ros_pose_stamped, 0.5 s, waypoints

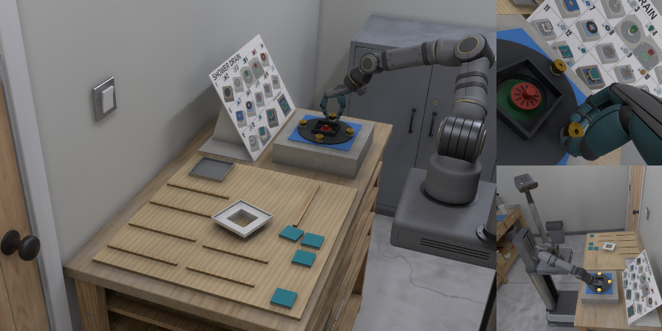R 454 -310 99, 1 0 -100, 100 -1 1, 20, tips 13 21 104, 18 53 105, 3 55 105. Base. Camera 79 1462 947, 30 -81 -50, -93 -36 2
pose: {position: {x: 0.4542, y: -0.3095, z: 0.0995}, orientation: {x: 0.712, y: 0.703, z: 0.003, w: 0.001}}
gripper: {position: 0.0200}
thumb: {thumb_x: 0.0126, thumb_y: 0.0213, thumb_z: 0.1043}
index: {index_x: 0.0176, index_y: 0.0532, index_z: 0.1050}
middle: {middle_x: 0.0030, middle_y: 0.0548, middle_z: 0.1054}
base: {forward: 0.0000, left: 0.0000, turn_left: 0.000}

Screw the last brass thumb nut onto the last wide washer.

pose: {position: {x: 0.4272, y: -0.2999, z: 0.0999}, orientation: {x: 0.712, y: 0.703, z: 0.003, w: 0.001}}
gripper: {position: 0.0483}
thumb: {thumb_x: 0.0125, thumb_y: 0.0101, thumb_z: 0.1043}
index: {index_x: 0.0176, index_y: 0.0681, index_z: 0.1050}
middle: {middle_x: 0.0038, middle_y: 0.0740, middle_z: 0.1038}
base: {forward: 0.0000, left: -0.0001, turn_left: 0.000}
